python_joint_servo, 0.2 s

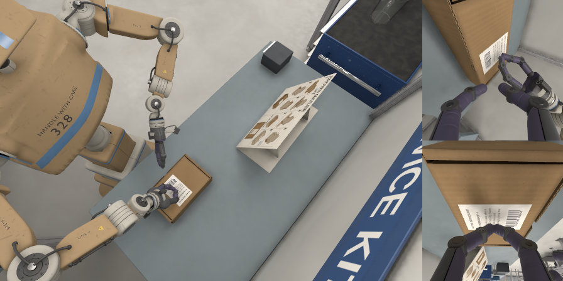R joints 87 32 -113 96 -36 -4 -4, 445 -118 104, 22 45 -87, -90 43 0, 0, tips 0 -4 146, 0 7 146. L joints 70 29 -113 111 2 -24 -86, 364 -37 144, 33 -80 -51, 56 -27 79, 18, tips 0 18 146, 0 -17 147. Torso joints 627. Base. Camera 638 -207 1049, -12 34 -93, 95 31 -1
right.servo_j([1.515, 0.553, -1.968, 1.675, -0.621, -0.077, -0.067])
right.gripper.move(0.000)
right.move_thumb(0.000, -0.004, 0.146)
right.move_index(0.000, 0.007, 0.146)
left.servo_j([1.218, 0.498, -1.971, 1.942, 0.037, -0.419, -1.499])
left.gripper.move(0.018)
left.move_thumb(0.000, 0.018, 0.146)
left.move_index(0.000, -0.017, 0.147)
torso.move(0.627)
base.move(0.000, 0.000, 0.000)

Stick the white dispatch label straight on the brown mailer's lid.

right.servo_j([1.481, 0.542, -1.975, 1.648, -0.598, -0.081, -0.089])
right.move_thumb(0.000, 0.004, 0.142)
right.move_index(0.000, -0.007, 0.140)
left.servo_j([1.236, 0.568, -1.974, 1.995, 0.032, -0.396, -1.509])
